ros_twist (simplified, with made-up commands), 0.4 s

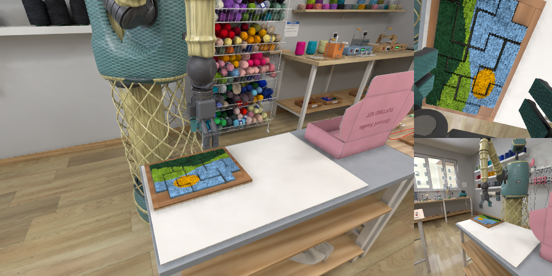R 493 -397 175, 1 0 -100, 75 -67 1, 112. Camera 774 -937 537, -38 77 -51, 90 44 -1

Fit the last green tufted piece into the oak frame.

finished: true
